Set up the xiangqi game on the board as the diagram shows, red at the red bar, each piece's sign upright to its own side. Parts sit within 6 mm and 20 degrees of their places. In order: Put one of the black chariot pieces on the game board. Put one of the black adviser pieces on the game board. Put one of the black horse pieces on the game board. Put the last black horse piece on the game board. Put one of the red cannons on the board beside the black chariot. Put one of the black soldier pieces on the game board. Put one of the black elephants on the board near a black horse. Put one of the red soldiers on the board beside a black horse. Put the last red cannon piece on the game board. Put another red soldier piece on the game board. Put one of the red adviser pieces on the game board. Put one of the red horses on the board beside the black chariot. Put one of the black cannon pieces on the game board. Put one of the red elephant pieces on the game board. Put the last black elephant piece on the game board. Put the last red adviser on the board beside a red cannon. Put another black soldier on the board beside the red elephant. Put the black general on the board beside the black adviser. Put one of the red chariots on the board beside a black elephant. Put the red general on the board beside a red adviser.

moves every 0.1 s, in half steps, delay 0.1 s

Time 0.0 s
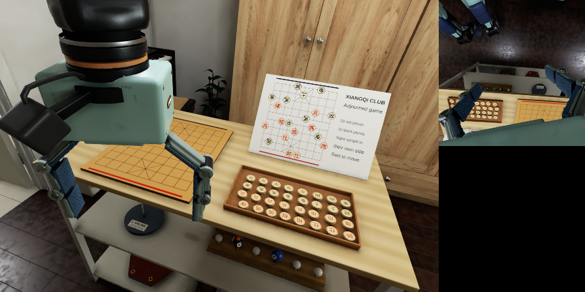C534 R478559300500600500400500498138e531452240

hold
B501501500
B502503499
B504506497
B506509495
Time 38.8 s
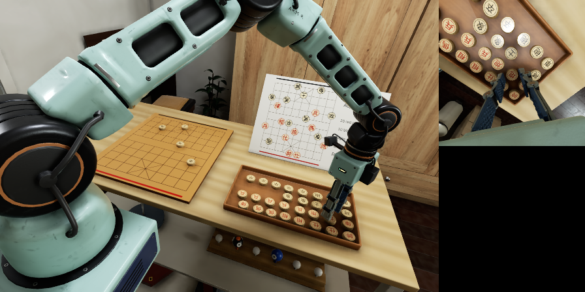C534 R583619363500600500580500560035e511500358

R499522499
R500526500500500500465
R500520500
hold
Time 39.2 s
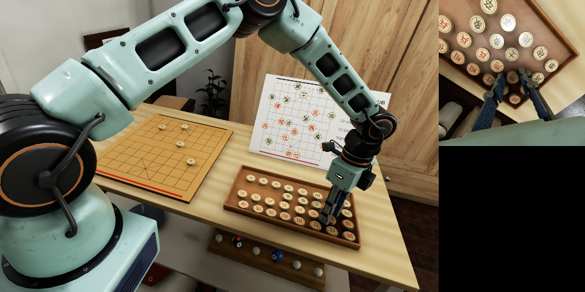C534 R583624362500600500580500560031e512503358

R500502500
hold
hold
hold
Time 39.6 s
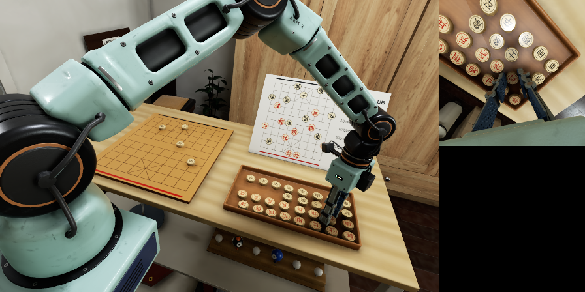C534 R583624362500600500580500560029e512503358

hold
R500480500
R497460500500498500500
R488452505500486500500
R472460513500470500500
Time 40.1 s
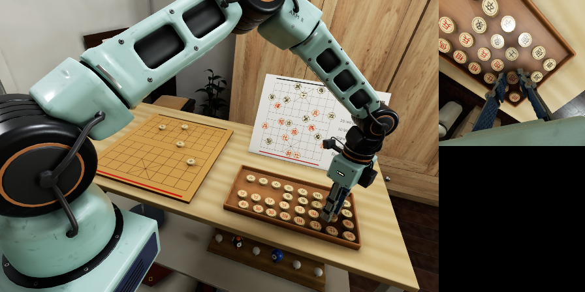C534 R583621363500600500580500561029e511500358

R450470523499452501500
R431476529499438501500
R422486533500432500500
R418490534500428500500
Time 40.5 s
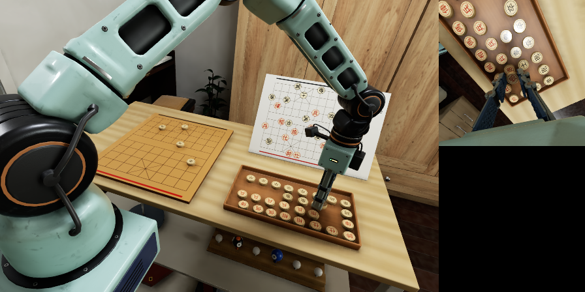C534 R572612367500600500554500584029e503490357

R416492537499424501500
R418494534499424501500
R418498534499424501500
R417498536499424501500e463472496
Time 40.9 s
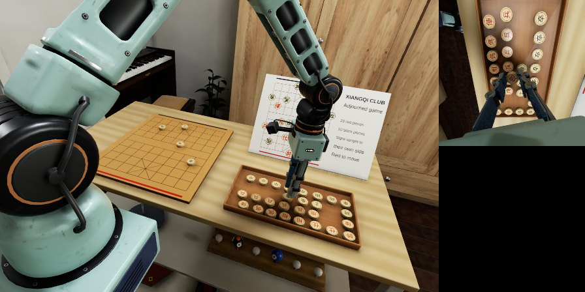C534 R556611373501600500507500600029e494480355

R417500536499424501500e466476496
R417500536500424503500e471478493
R414500536500422503500
R416500537499424501500
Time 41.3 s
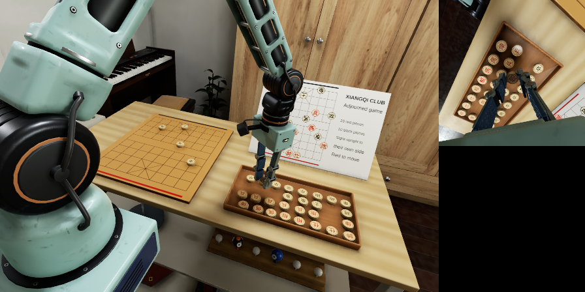C534 R535610382501600500444500583029e486474354

R414504536499424501500
R417504536501422501500
R418506534501424501500
R417506536499424501500
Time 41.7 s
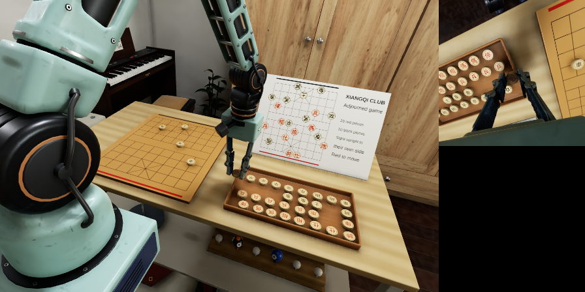C534 R517611390501600500407500537029e480470353

R417510536499424501500
R418516534501424501500
R429522528501434501500
R445526523501444501500
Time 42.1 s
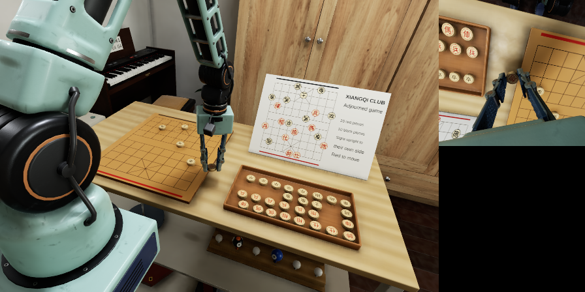C534 R499613397500600500402500479029e476470355

R465530515501458501500
R482530508500474500500
R492526503500488500500
R499522501500496500510
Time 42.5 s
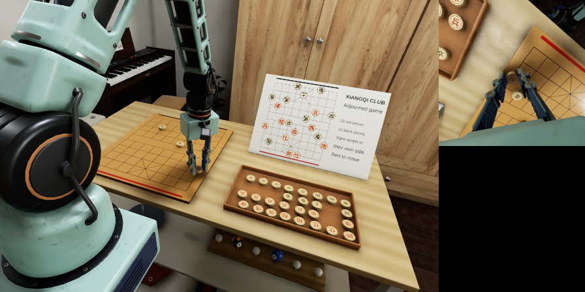C534 R490620400500600500414500448029e476474359

R501512499500500500507
R501504499500500500500
hold
hold
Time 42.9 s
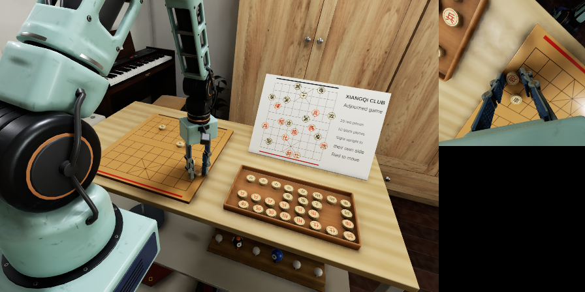C534 R490623400500600500415500447039e477476361

hold
hold
hold
R500478500
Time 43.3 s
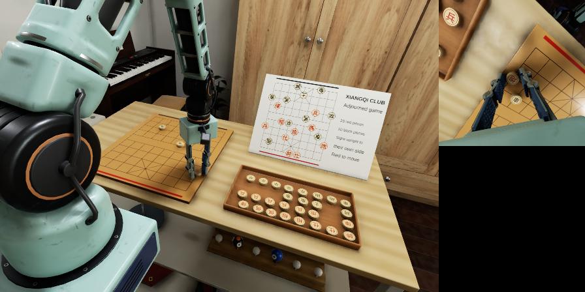C534 R490623400500600500415500447036e477476361

R503458500
R518448498
R541450496500498500500
R572462495500496500500
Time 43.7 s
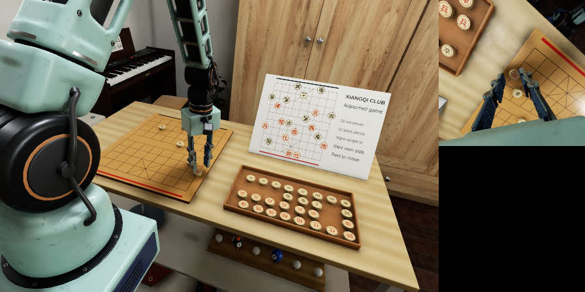C534 R493614400500600500415501447036e476471356

R596478492499494501500
R614490489499494501500
R617498489500494500500
R618504491501494499500
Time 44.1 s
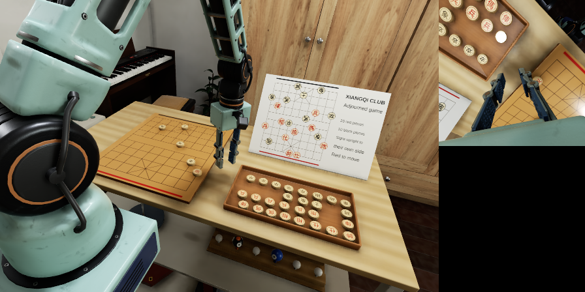C534 R515609399500600500418500443036e485471350

R614512489501494499500
R600522490
R576530493500496500500
R547538496
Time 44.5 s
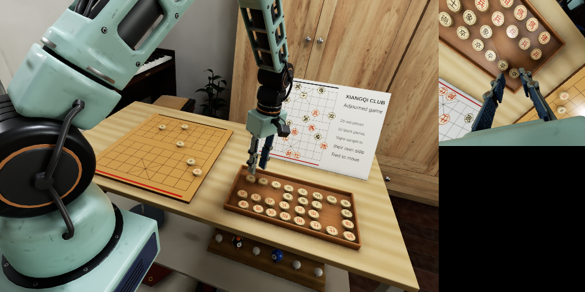C534 R538612397499600500420499440036e499479349

R521538497500498497500
R508524500
hold
hold
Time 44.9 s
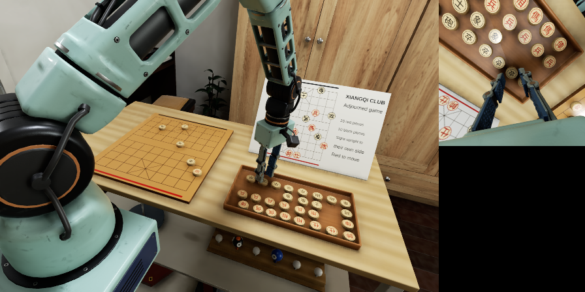C534 R543619396500600500421500439036e504485350

hold
hold
R499520501
R499536501500500500464
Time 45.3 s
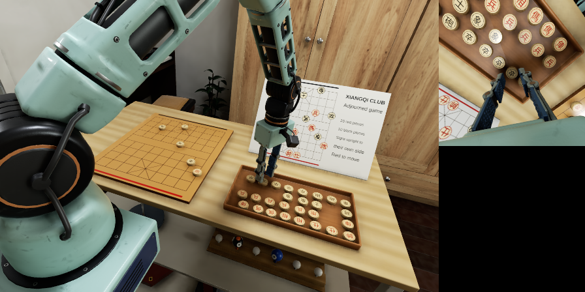C534 R543619396500600500421500439036e504485350

R499530501
hold
hold
R500502500
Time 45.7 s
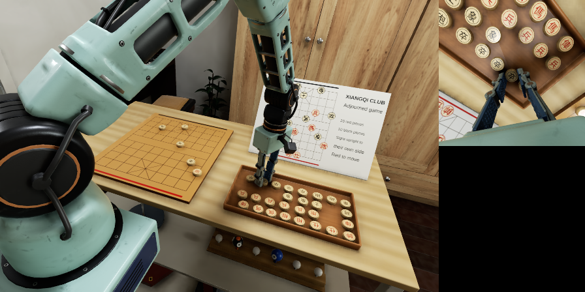C534 R542624396500600500421500439029e506488352

hold
hold
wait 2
R500480500
R499458501
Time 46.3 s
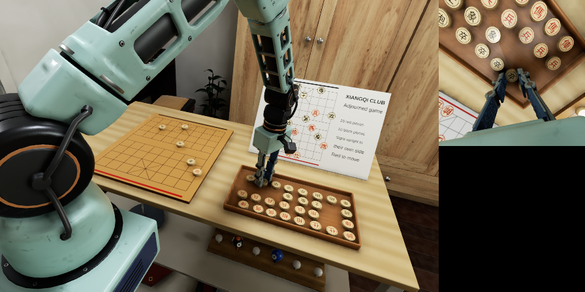C534 R542624396500600500421500439028e506488352

R489448512
R477452528
R457464550500502500500
R441478568
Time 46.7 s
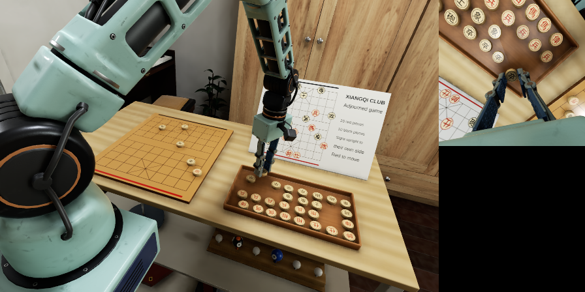C534 R540614399500600500421500439028e501482351

R431488580500502500500e456504546
R429494582499504501500
R428498583500504500500
R428502583
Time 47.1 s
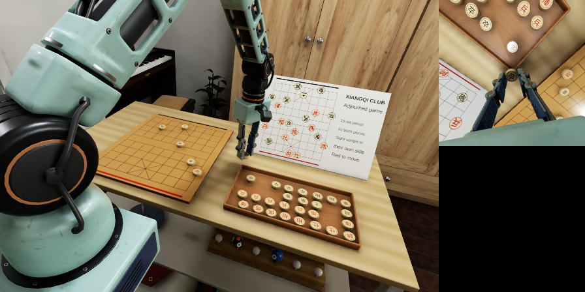C534 R526610415500600500420500440028e492483359

R429508582501502501500
R429514582501504501500
R441524568
R453530552503502500500
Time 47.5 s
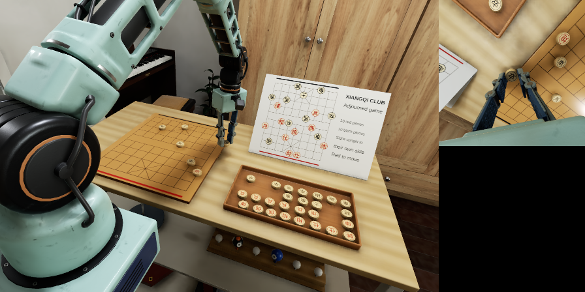C534 R510612434500600500418500442028e484488369

R472536534503502500500
R488536516
R496532504
R500522500500500500510
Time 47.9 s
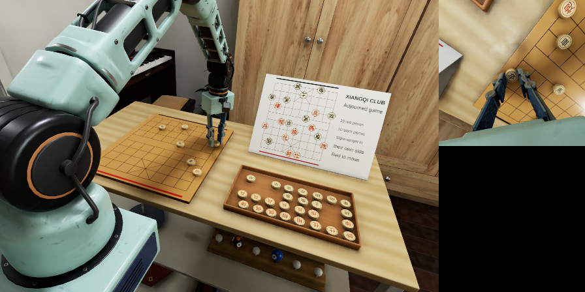C534 R503619442500600500418500443028e481496376

R500510500500500500507
hold
hold
hold
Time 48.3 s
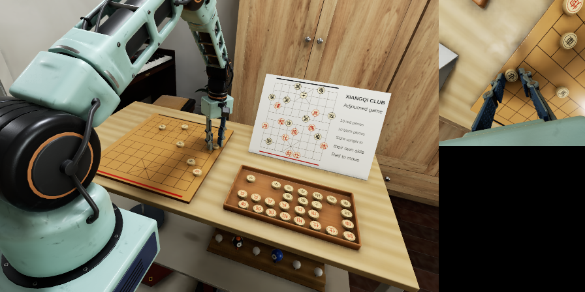C534 R502622442500600500418500443036e482498377

hold
R500480500
R503458497500502500500
R515448484501512501500
R531452466501524501500
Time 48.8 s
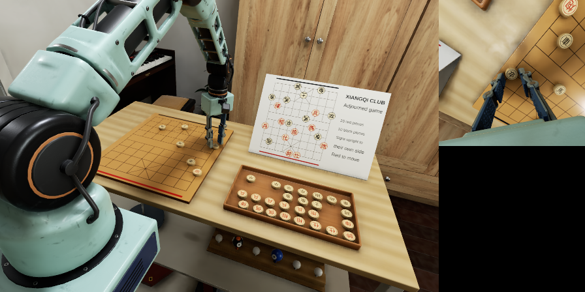C534 R503618442500600500417500444036e481495375

R552466442501536501500
R567478423503546503500
R577486411506552503500
R580492405504556501500
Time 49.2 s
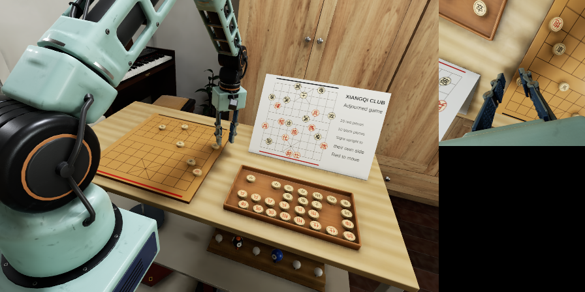C534 R513610430499600503406500467036e484485366

R580496405504558501500
R578500406506558500500
R578502406504558498500
R578504406504558498500
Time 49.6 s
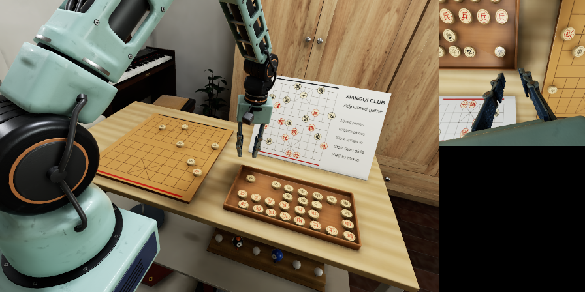C534 R531609409501600508401500511036e490478356

R577506408504556498500
R578512406504558498500
R565518421503550497500
R553526438503542497500
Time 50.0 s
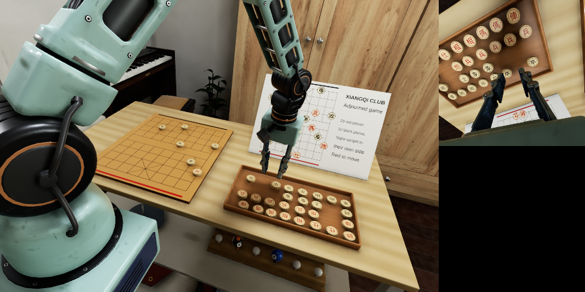C534 R548611389505599510415499552036e496476348

R535532458503532497500
R519534476500520497500
R508522491500510497500
hold
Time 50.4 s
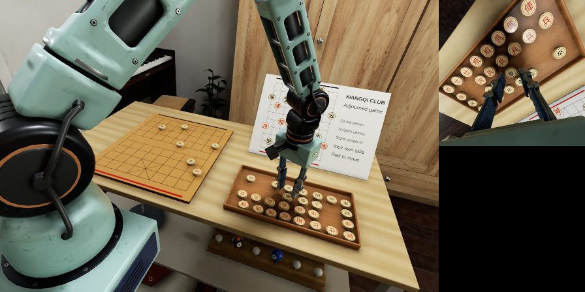C534 R557617379510599510430500572036e501479347

hold
hold
hold
hold
R499506501
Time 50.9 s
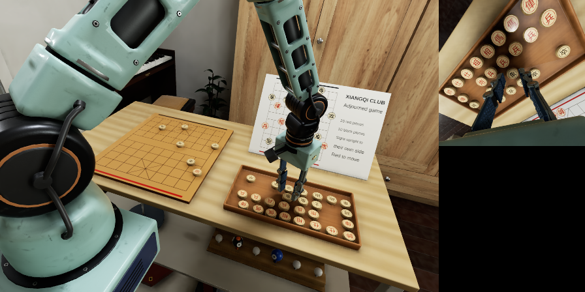C534 R557618379511599510432500573036e502480347

R499514501
R500524500
R500528500500500500465
R500520500
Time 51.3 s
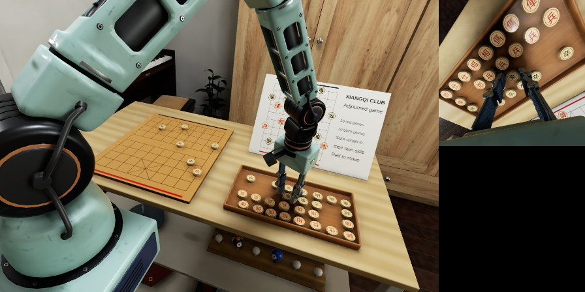C534 R557621379511599510432500573036e503482348

R500508500
hold
hold
hold
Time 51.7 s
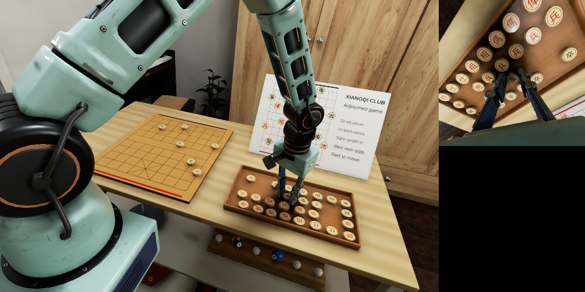C534 R557623379511599510432500573029e504483349

hold
R499482499
R496462502
R481452515
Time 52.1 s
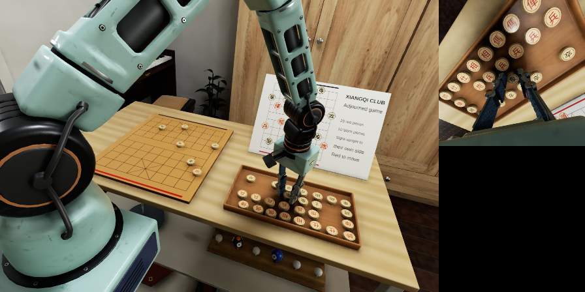C534 R557621379511599510432500573029e504482348

R459458531
R436470550
R419480564
R408488570
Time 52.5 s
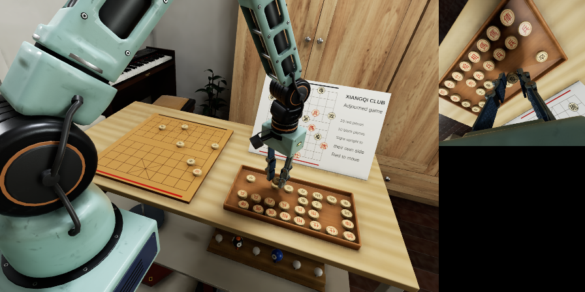C534 R546613387510599510432500573029e494476350

R406492572
R406494572
R404494575
R405496573
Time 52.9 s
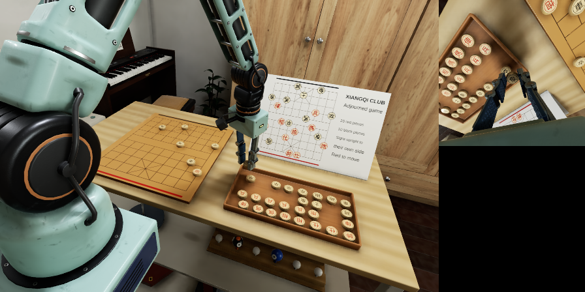C534 R527611401511599510432500573029e479474357

R405498573e430508534
R405498573
R402498573
R402500573
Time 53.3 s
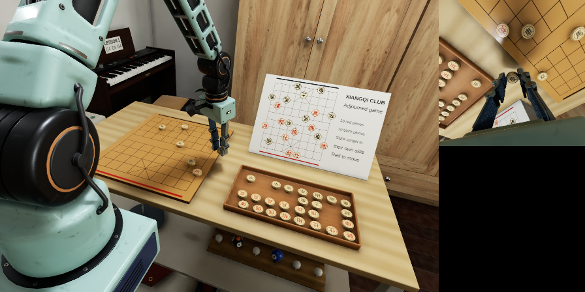C534 R506610416510599509432500573029e464475365

R405502573
R404500575501498501500
R405500573
R403502572
